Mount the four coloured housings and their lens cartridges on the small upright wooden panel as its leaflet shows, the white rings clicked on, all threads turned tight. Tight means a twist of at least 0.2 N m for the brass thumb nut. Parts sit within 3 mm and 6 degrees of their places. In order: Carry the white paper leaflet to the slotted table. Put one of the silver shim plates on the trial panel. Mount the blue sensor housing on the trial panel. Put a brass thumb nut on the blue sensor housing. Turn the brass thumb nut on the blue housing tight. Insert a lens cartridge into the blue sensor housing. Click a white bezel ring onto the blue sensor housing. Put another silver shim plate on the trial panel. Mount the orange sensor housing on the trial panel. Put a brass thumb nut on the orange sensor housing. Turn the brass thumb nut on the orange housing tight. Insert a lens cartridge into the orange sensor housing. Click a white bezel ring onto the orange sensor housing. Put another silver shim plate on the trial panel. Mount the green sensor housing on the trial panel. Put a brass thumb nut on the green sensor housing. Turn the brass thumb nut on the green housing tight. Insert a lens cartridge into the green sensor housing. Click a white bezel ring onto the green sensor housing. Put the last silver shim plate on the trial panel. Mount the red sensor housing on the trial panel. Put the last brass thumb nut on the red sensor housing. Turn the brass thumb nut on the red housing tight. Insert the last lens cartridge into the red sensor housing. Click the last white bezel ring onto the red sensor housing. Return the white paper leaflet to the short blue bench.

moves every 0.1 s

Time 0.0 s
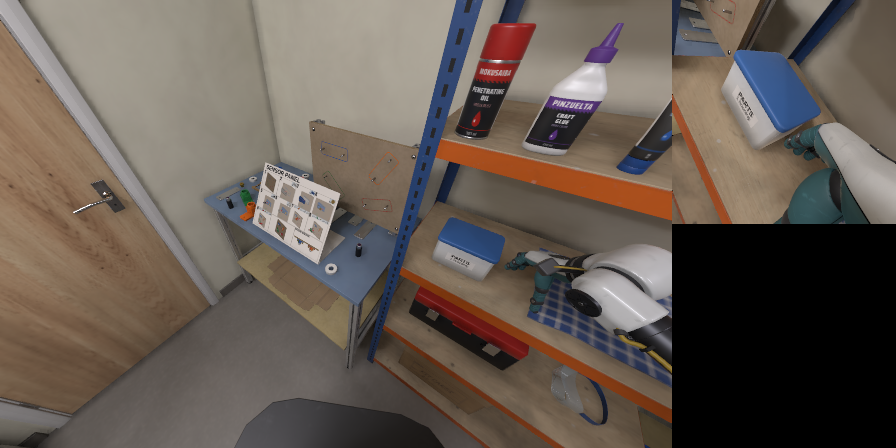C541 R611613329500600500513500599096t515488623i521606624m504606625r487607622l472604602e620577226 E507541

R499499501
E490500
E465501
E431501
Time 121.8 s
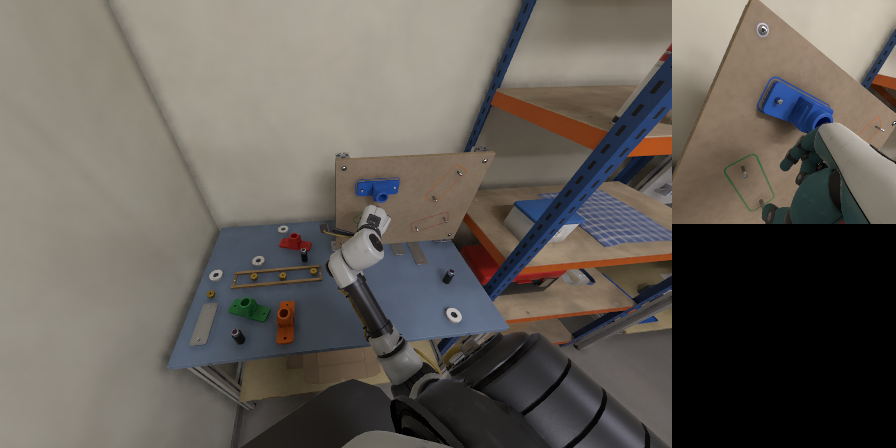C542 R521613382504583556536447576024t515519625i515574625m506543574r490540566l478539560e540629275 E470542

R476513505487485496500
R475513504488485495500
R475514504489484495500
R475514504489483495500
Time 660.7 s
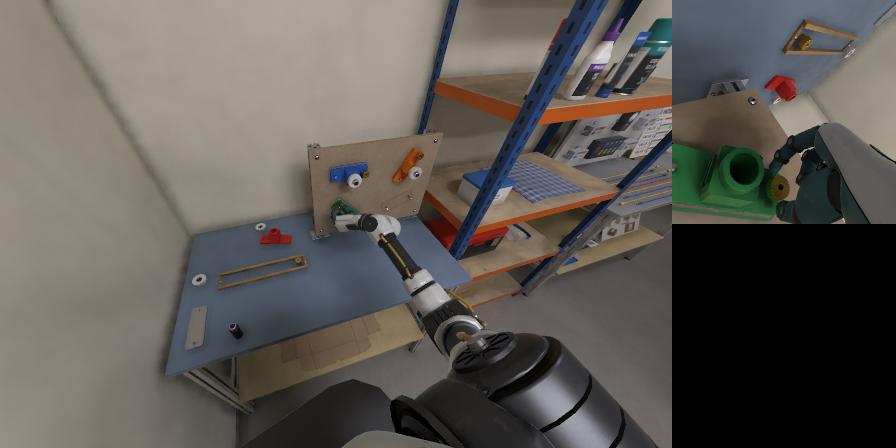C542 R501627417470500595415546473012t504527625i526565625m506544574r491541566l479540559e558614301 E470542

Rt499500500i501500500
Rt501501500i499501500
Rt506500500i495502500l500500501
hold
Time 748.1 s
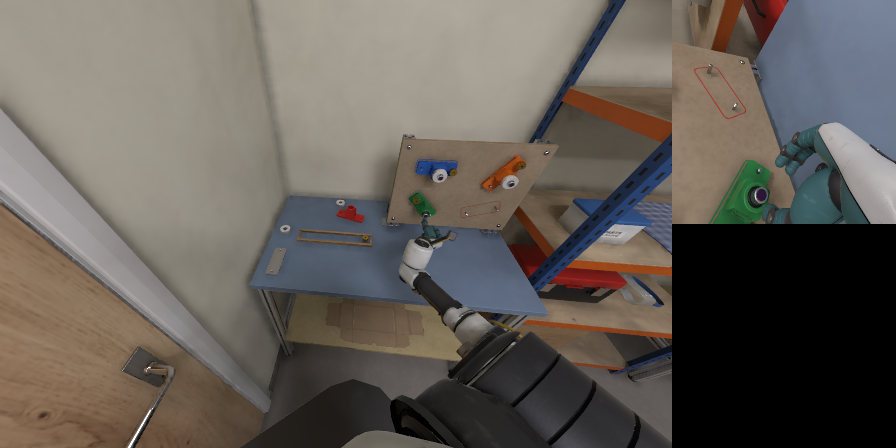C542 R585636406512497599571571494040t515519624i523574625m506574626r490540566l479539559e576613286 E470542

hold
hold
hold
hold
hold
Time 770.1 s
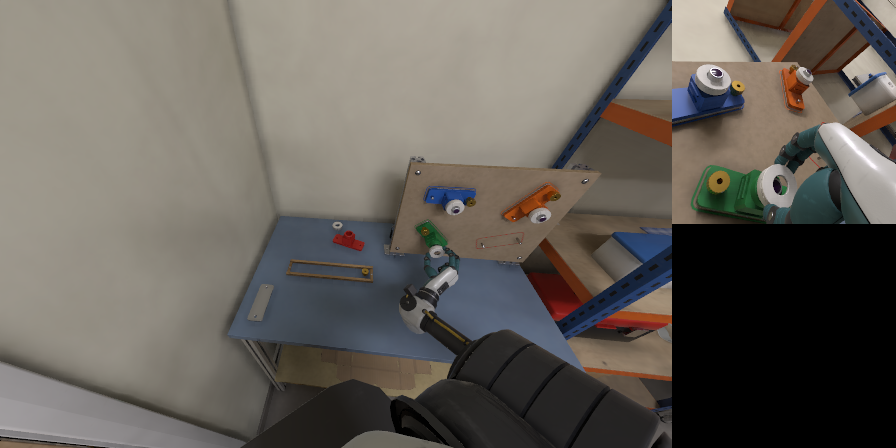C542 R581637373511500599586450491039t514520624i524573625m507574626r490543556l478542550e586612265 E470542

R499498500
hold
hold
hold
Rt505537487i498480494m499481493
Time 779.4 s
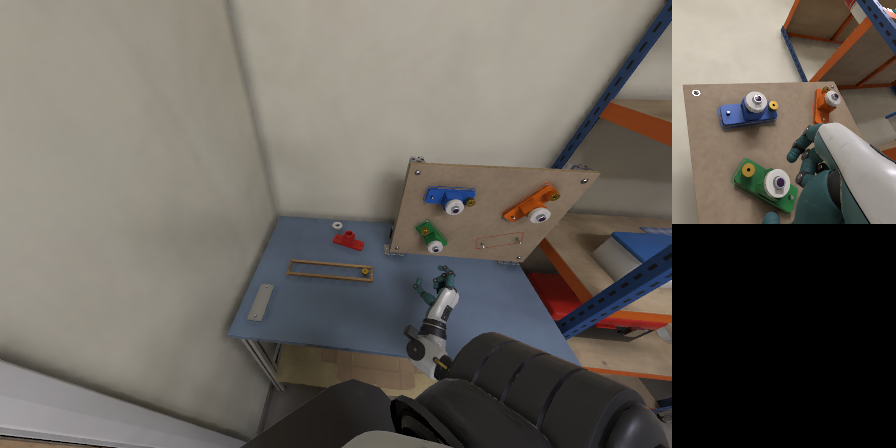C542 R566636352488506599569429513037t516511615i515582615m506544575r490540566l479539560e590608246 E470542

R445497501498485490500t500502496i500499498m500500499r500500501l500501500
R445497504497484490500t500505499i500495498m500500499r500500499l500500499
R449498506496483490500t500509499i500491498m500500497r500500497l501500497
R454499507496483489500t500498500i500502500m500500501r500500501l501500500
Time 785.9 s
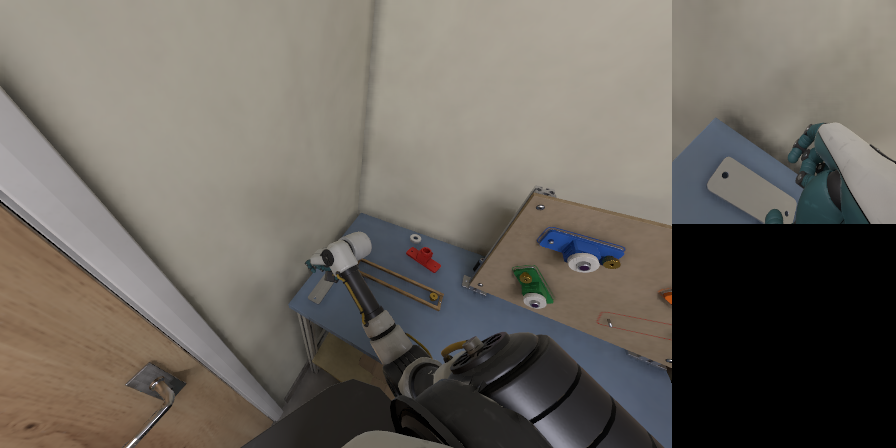C542 R486656364500600500414500550035t516512610i516581611m506544574r490541566l479539559e536627282 E470542

hold
R499498499
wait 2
R498515500
R498530502
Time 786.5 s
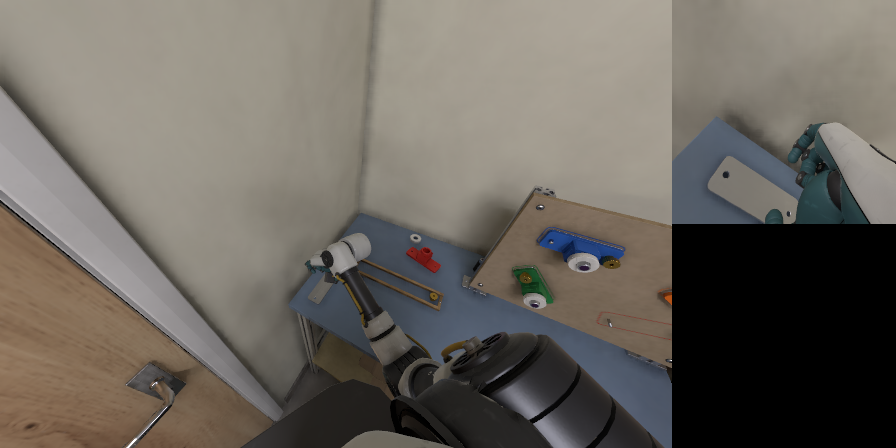C542 R486660364500600500414500550035t516512610i516581611m506544574r490541566l479539559e536627282 E470542

R498537501
R499530500
R499520499
R500511499
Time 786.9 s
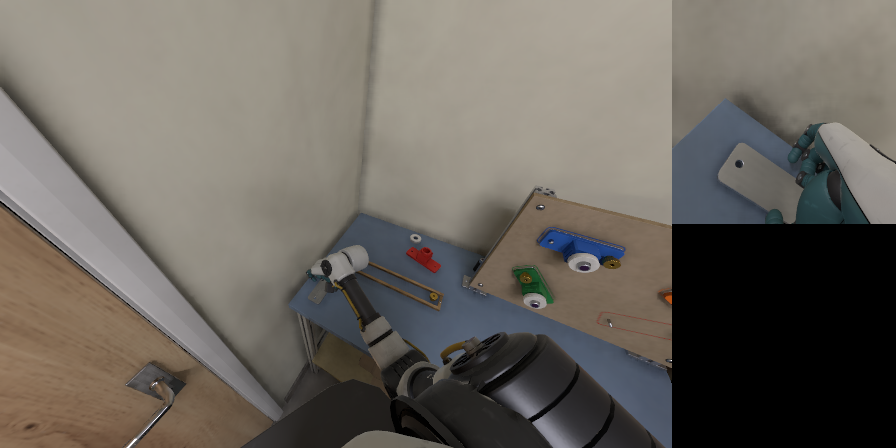C542 R486671364500600500414500550035t516512610i516581611m506544574r490541566l479539559e535628280 E470542

R499504499
hold
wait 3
R500499500
R501501500
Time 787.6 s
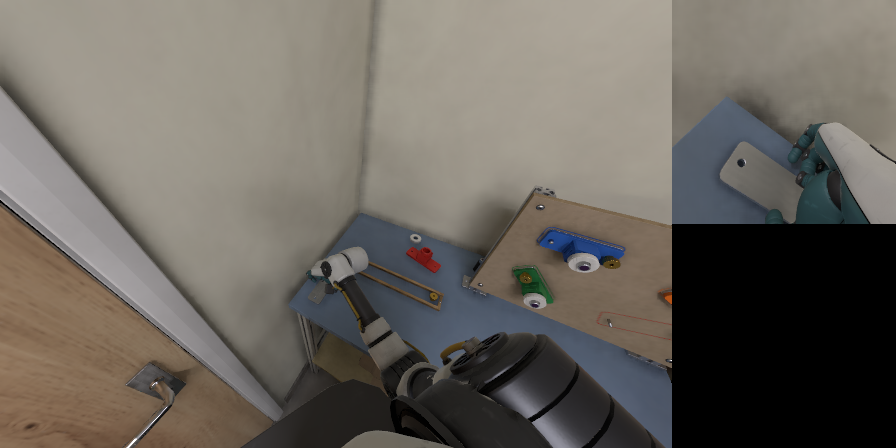C542 R486672364500600500414500550035t516512610i516581611m506544574r490541566l479539559e535628280 E470542

R500503500
R500503499
R499503499
R499503499
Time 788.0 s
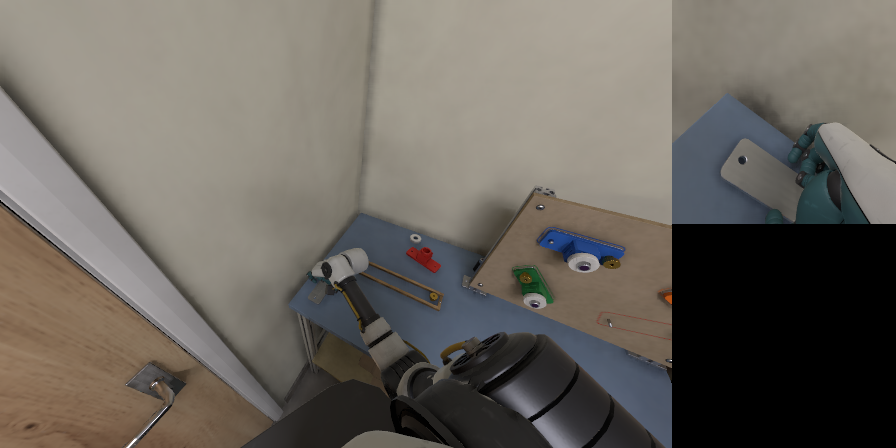C542 R486673364500600500414500550035t516512610i516581611m506544574r490541566l479539559e535628280 E470542

R499504499
R500504499
R500503499
R500498499i499500501
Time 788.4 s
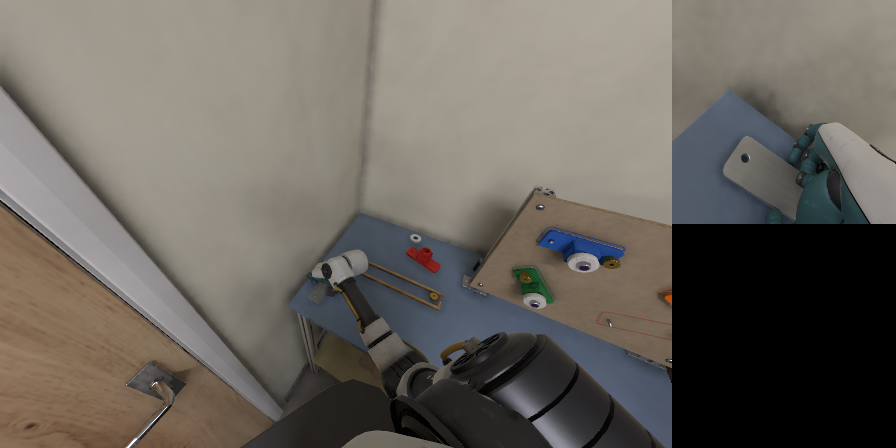C542 R486675365500600500414500550035t516512610i516581611m506544574r490541566l479539559e535628280 E470542

R499498499t499500501
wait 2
Ri500501500
hold
Rt501502498i501499497
R500500499t501505496i501495496
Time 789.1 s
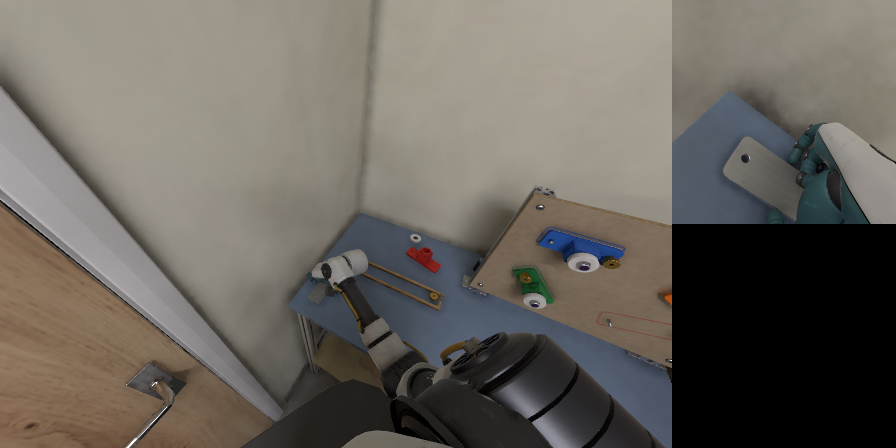C542 R486675364500600500414500550034t515513611i515581611m506544574r490541566l479539559e535628280 E470542

R499501500t501505496
Ri501496499
Ri500498499
R500499499t500503499i501495498m500500499r500500499l500500499
R500500499m500500498r500500498l500500498
Rt500504499i501495499m500500497r500500497
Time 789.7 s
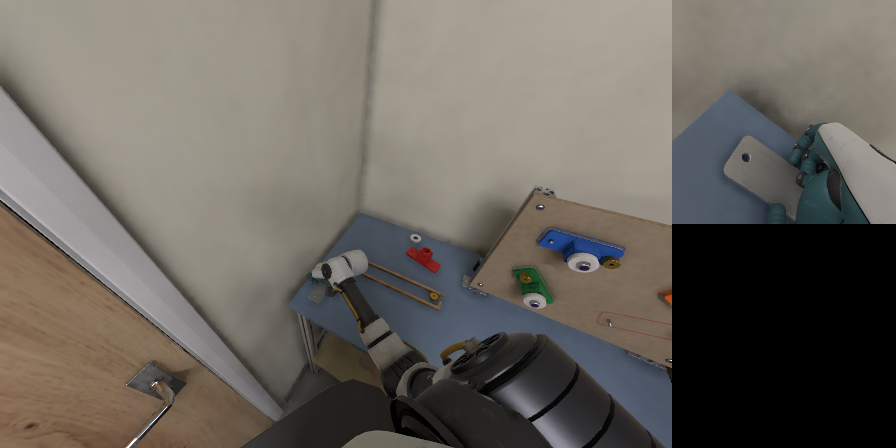C542 R486675365500600500414500550028t516517607i516577607m506544573r490541565l479539559e535628280 E470542

Ri501494499m500500497l500500498
Rt500505499i501493499r500500498
Ri501492499m500500498l500501498
hold
Rt500507499i501491498m500500498r500501498
hold
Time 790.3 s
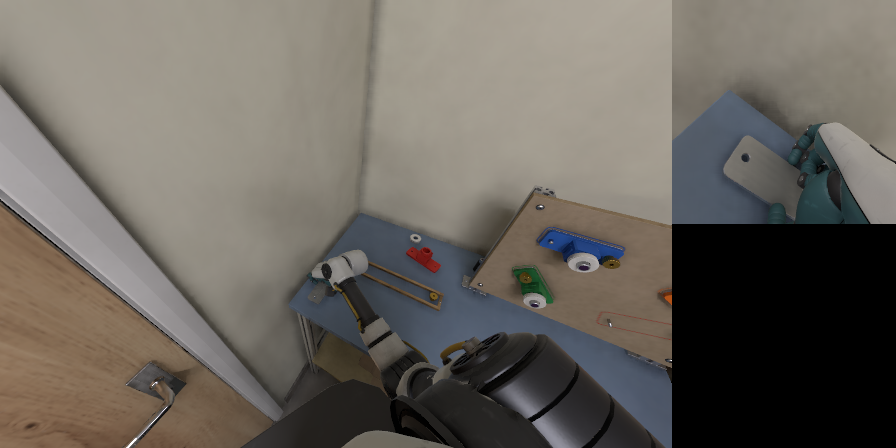C542 R486675365500600500414500550028t516517607i516576608m506544568r490541561l478540555e535628280 E470542

Rt500508498i501490497m500500498l500500499
hold
Rt500510498i501489497r499500499
hold
Rt501511497i502487496m500500499r500501498l501500499
hold
Rt500513497i502486496m500501498l500501498
hold
Rt500514497i502485495r500500499
hold
Rt501515496i503484494m500500499r499500499
hold
Rt501516495i503482493m500500498r500501498l500500499
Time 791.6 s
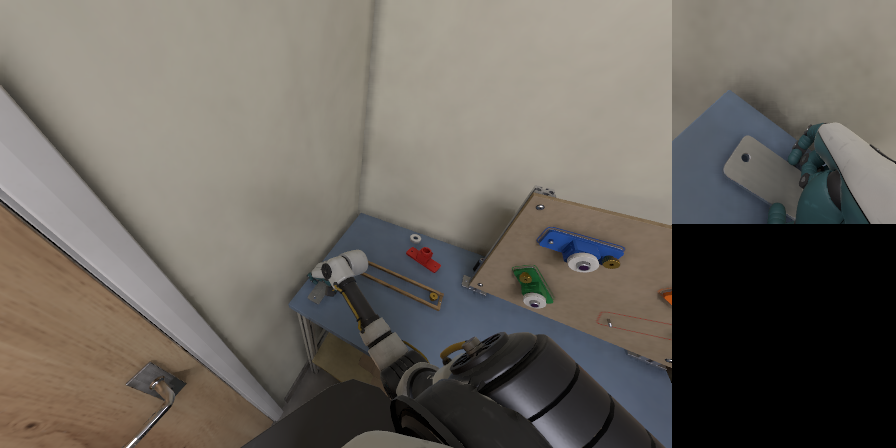C542 R486675365500600500414500550028t517518607i517577608m506545564r490542557l478541552e535628280 E470542

hold
hold
R499486499
R500474499501500500500
R502469500506497498500
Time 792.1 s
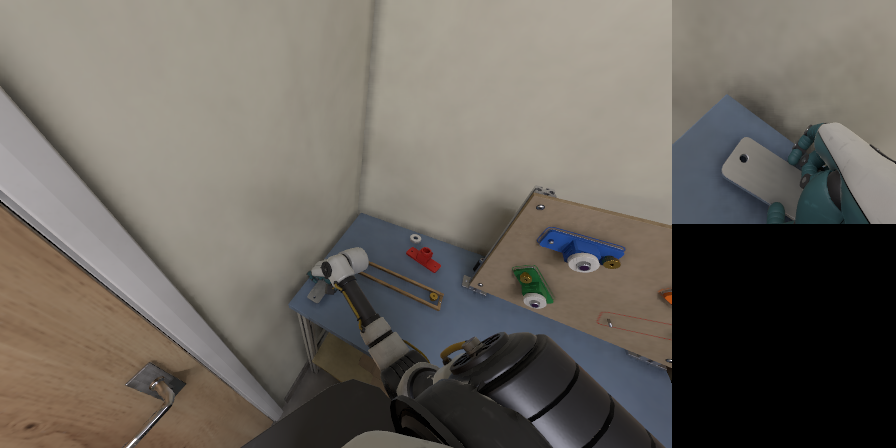C542 R486671364500600500414500550028t517518608i516576608m506545563r490543556l478541551e535628280 E470542

R506476499510494496500
R510482500513491494500
R514486501515490493500
R517488502516490492500
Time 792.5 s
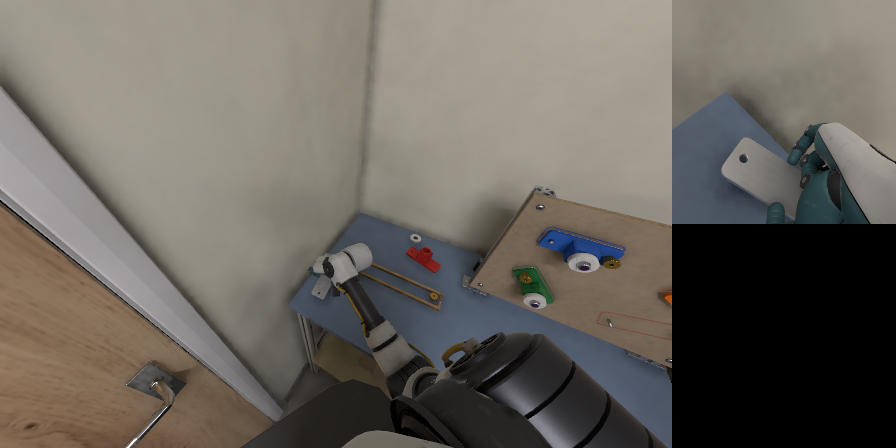C542 R490664366506598517409499541028t517518608i516576608m506545563r490543556l478541551e538629277 E470542

R518488502515490491500
R520489503515490490500
R521489503514490489500
R523490503514491488500
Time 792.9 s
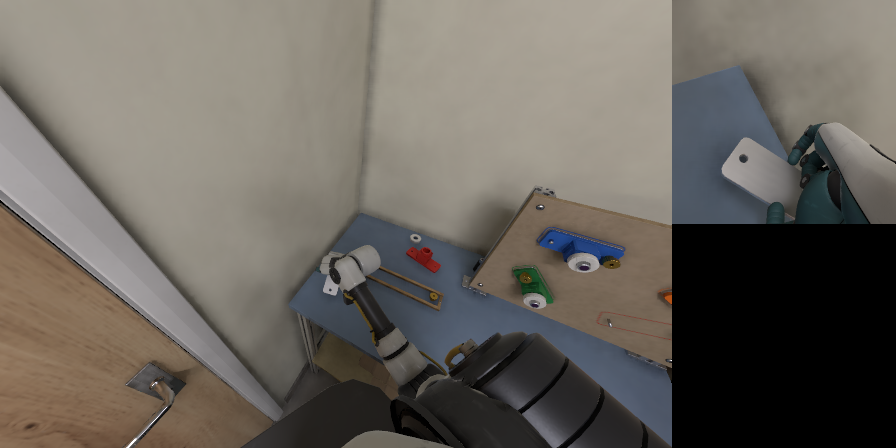C542 R498660368515592537404504529028t517518608i516576608m506545563r490543556l478541551e543629274 E470542

R524490503513491487500
R524491504513491487500
R524491504512490486500
R525492504511490486500
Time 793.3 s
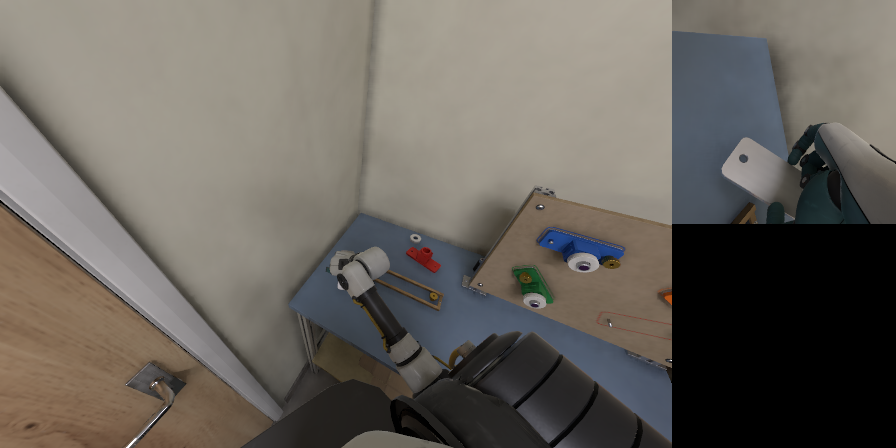C542 R508656370524580555403517518028t517518608i516576608m506545563r490543556l478541551e550628271 E470542

R525492504510491485500
R526492505510491485500
R524492504509491485500
R515494503506494490500
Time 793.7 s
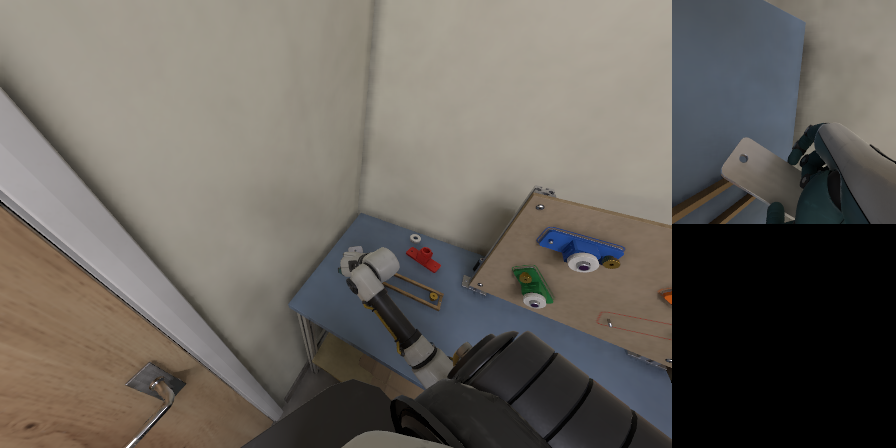C542 R518653373531567568406534509028t517518608i516576608m506545563r490543556l478541551e558626270 E470542

R505497501
R499498500501500499500t499516494
R499499499
hold
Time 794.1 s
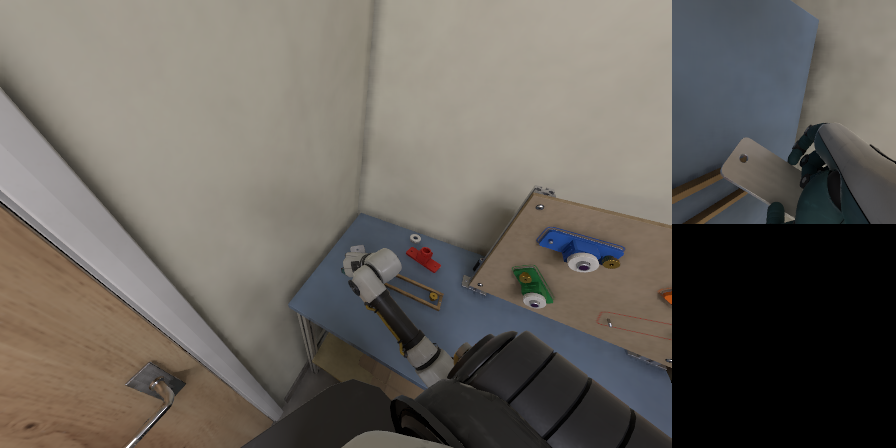C542 R520652373532564570408537508028t517518608i516576608m506545563r490543556l478541551e559626270 E470542

B499499497
B494497488
B487493475
B480489463
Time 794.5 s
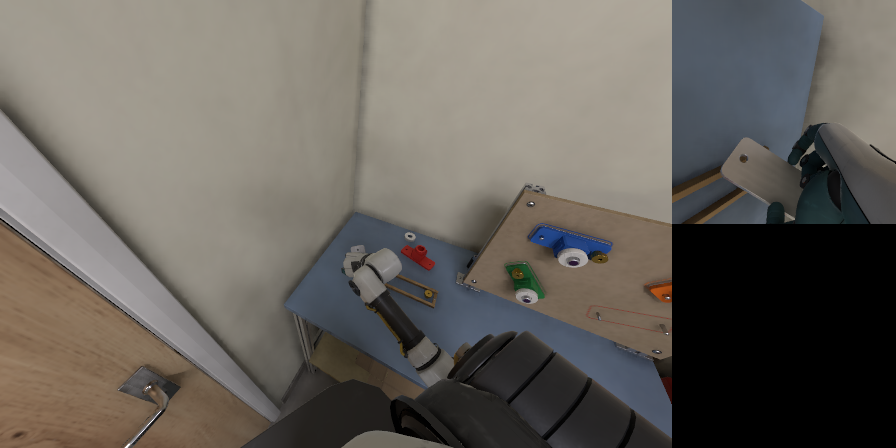C542 R521653372532564570408538508028t517518608i516576608m506545563r490543556l478541551e561626269 E470542

B474486451
B469484440
B465482433
B462480427
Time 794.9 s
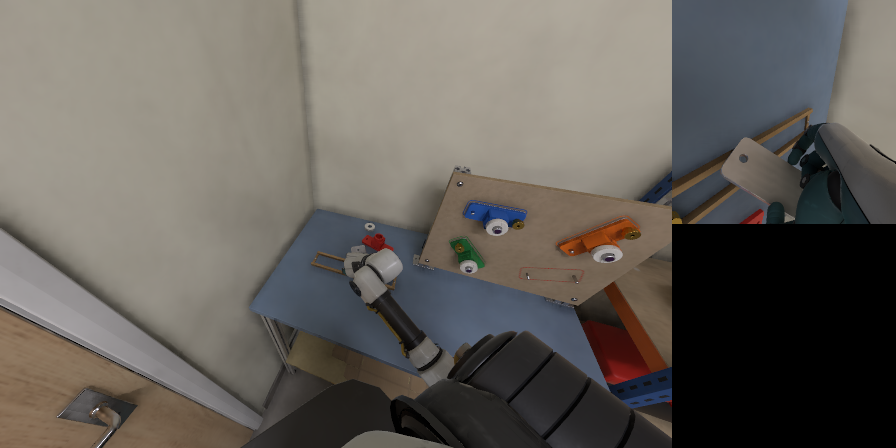C542 R520653372532564570408537508028t517518608i516576608m506545563r490543556l478541551e560626269 E470542

B460480423
B459480422
Rt498516494 B460480424
B462481428
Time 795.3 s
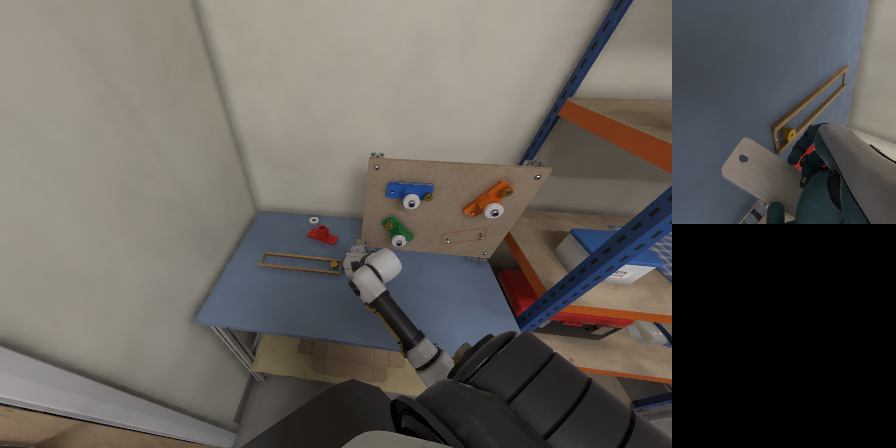C542 R520652373532564570407537508028t517518608i516576608m506545563r490543556l478541551e558626270 E470542

B465482433
B470484442
B476487453
B482490464
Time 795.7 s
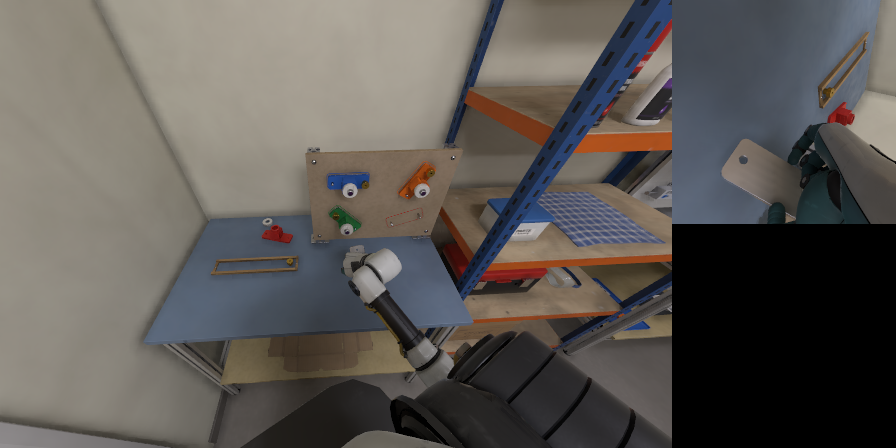C542 R519652373532564570407537508028t516518608i516577608m506545563r490543556l478541551e559626269 E470542

B488494477
B495498491
hold
hold
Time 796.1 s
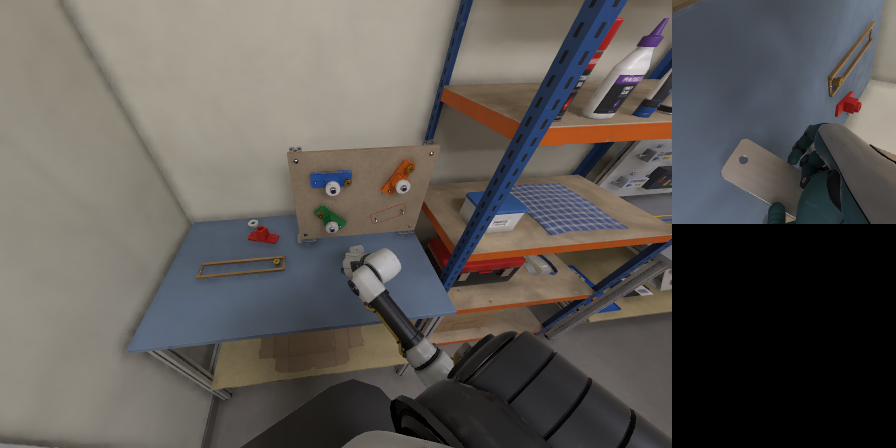C542 R519652373532564570407537508028t516518608i516577608m506545563r490543556l478541551e558626270 E470542

hold
hold
hold
hold
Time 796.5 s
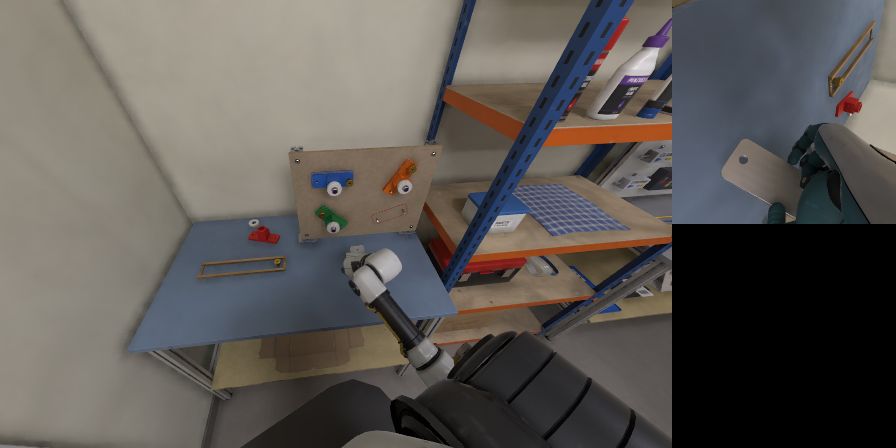C542 R520652373532564570408537508028t516518608i516577608m506545563r490543556l478541551e559626270 E470542

hold
hold
R508496502503497494500
R517494504506493488500
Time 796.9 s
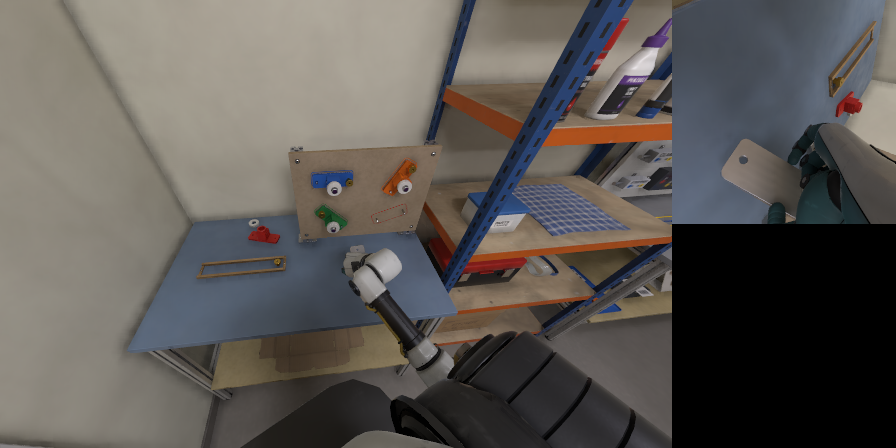C542 R521652373532562571408539508028t516518608i516577608m506545563r490543556l478541551e560626270 E470542

R523493505507491484500
R523493505507491484500
R522493506507491484500
R521493506506491484500
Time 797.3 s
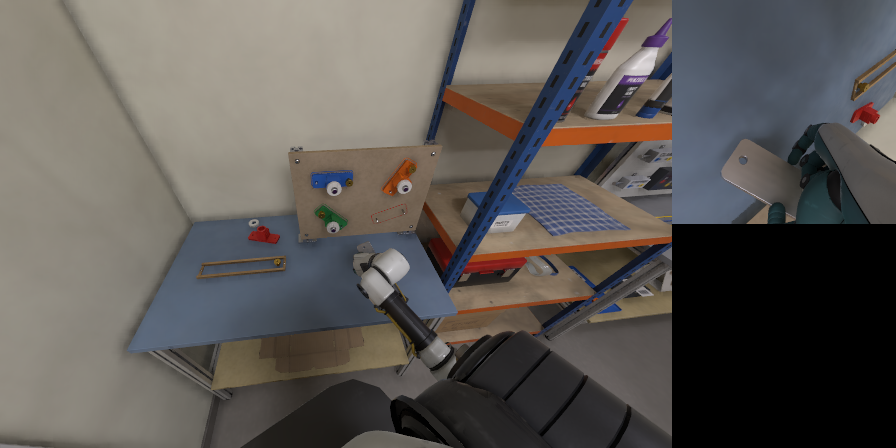C542 R530649376535548581418557501028t516518608i516577608m506545563r490543556l478541551e567623270 E470542

R521494506506491483500
R522494506506491482500
R521495506505491483500
R520493507504491483500
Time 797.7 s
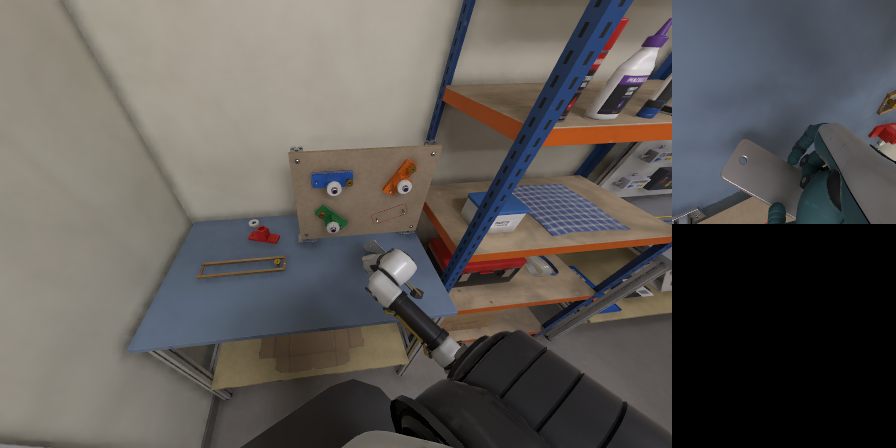C542 R539647379533533588433574497028t516518608i516577608m506545563r490543556l478541551e573620270 E470542

R520494507504491483500
R520494507504491482500
R519494507504491482500
R518494507503491483500
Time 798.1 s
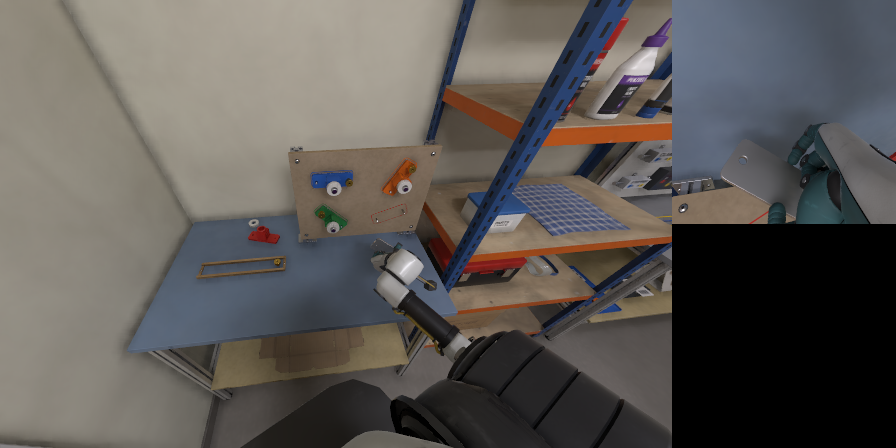C542 R547645382529521593453588494028t516518608i516577608m506545563r490543556l478541551e579616271 E470542

R517495507503491483500
R516494507503491482500
R515495507503491482500
R514494508502492483500
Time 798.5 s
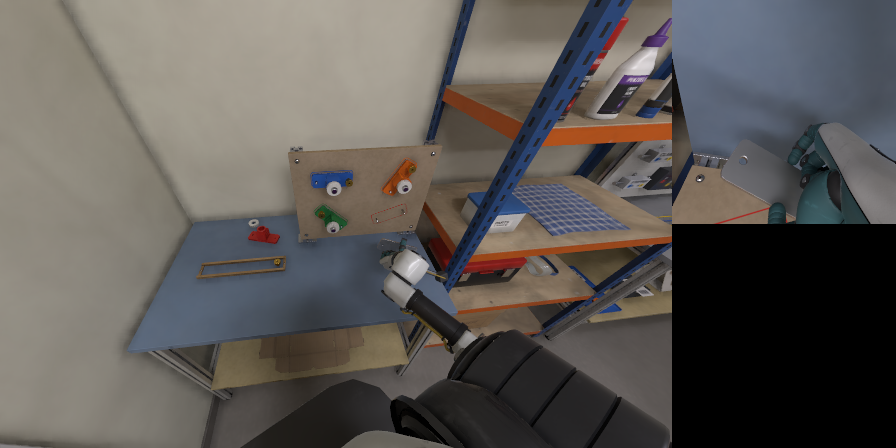C542 R553643385521512597476597493028t516518608i516577608m506545563r490543556l478541551e583613272 E470542

R513494508502491483500
R512494509502491483500
R511495509502491482500
R508495510502491482500
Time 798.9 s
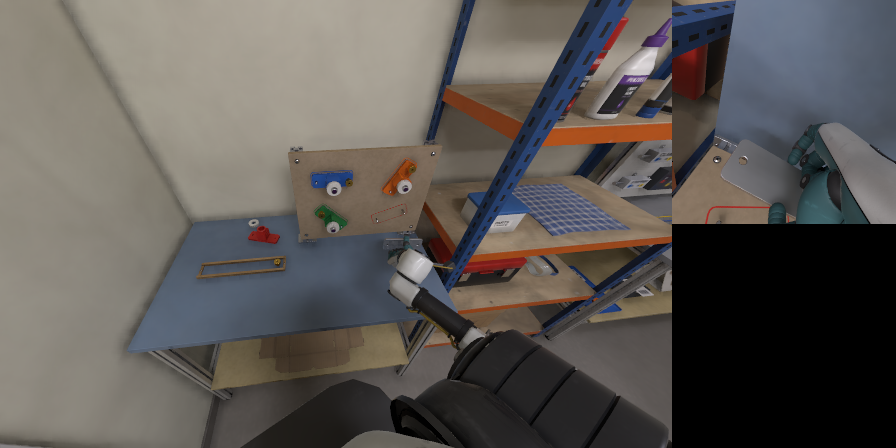C542 R558641388511506599499600494028t516518608i516577608m506545563r490543556l478541551e586611274 E470542

R505495511502490483500
R502494512502490483500
R497494513503490483500
R492496515503490484500
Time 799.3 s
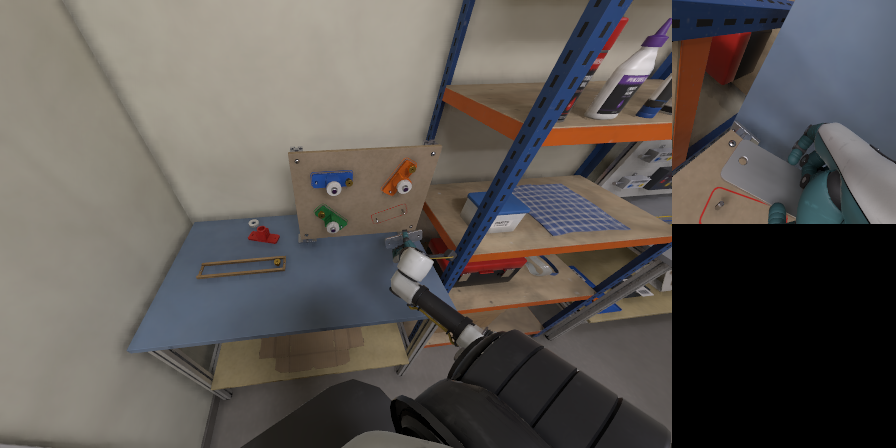C542 R559639393500502600520598498028t516518608i516577608m506545563r490543556l478541551e584612275 E470542

R488496522502492488500
R487496526502494492500
R490497520
hold
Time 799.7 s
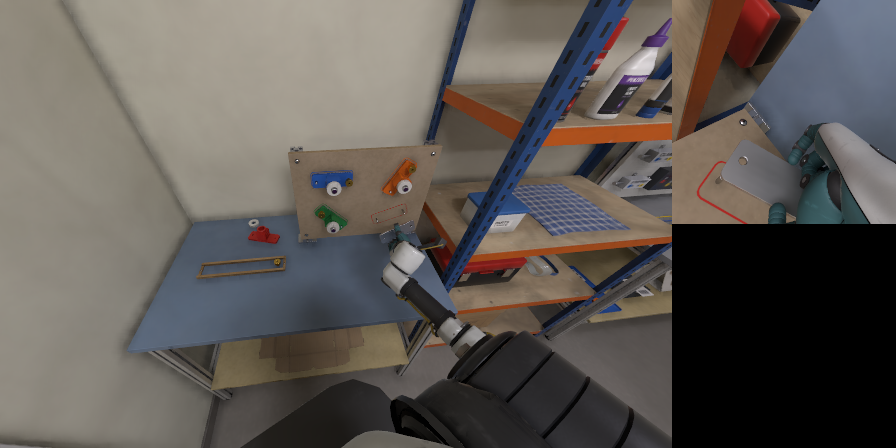C542 R555639402489500599535594504028t516518608i516577608m506545563r490543556l478541551e575616280 E470542

hold
hold
hold
hold
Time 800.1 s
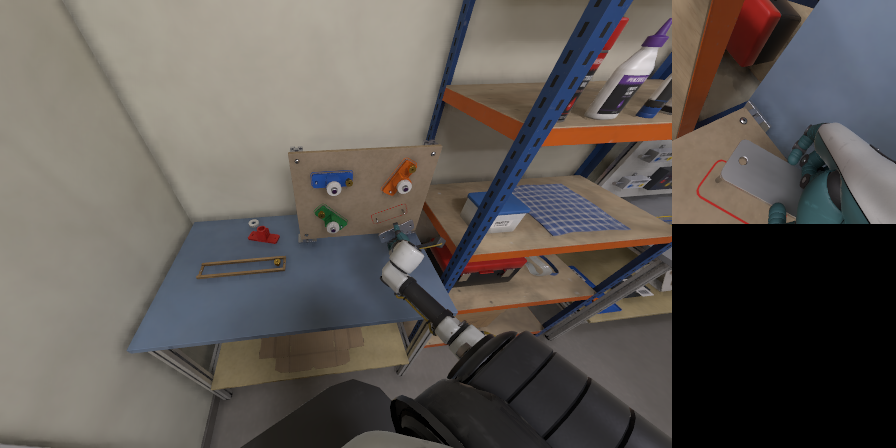C542 R554639402489500599534594504028t516518608i516577608m506545563r490543556l478541551e575616280 E470542

hold
R498498514501503500500
R496498528502506501500
R494498538503508502500
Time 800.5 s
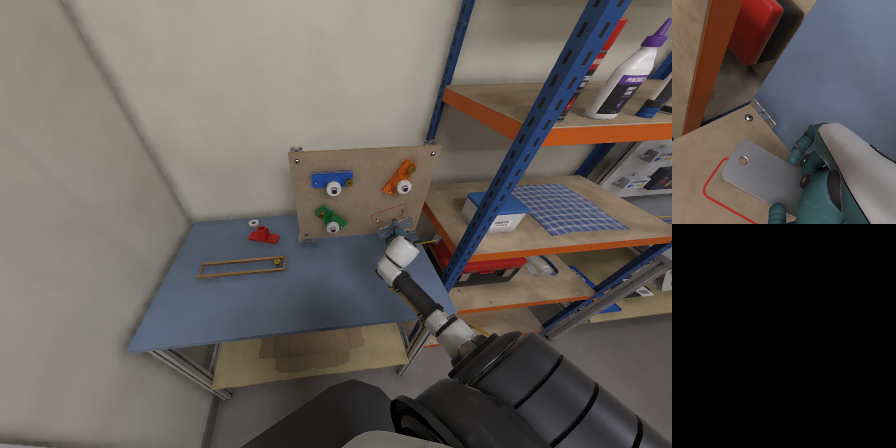C542 R554638409494498600534594504028t516518608i516577608m506545563r490543556l478541551e569618284 E470542

R494499536503508501500
R495499523503506501500i503482494
hold
R499498499
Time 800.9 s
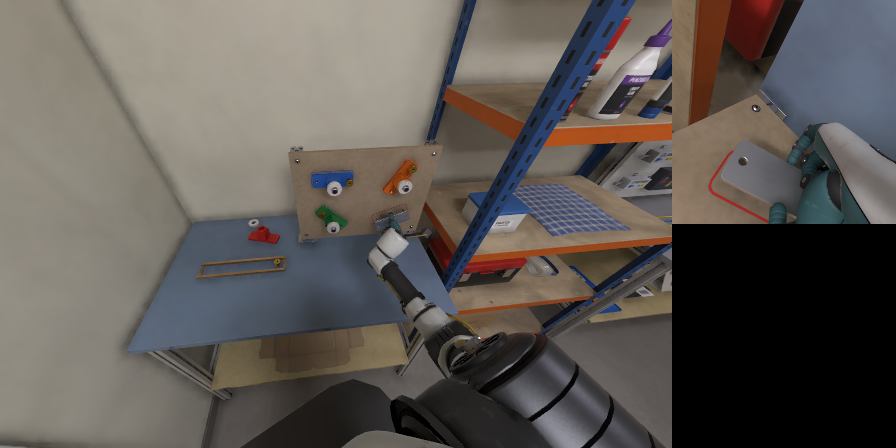C542 R553639417501495600533594504027t515518608i517577608m506545563r490543556l478541551e559619291 E470542

R501496498500500500500
R500497499
hold
hold
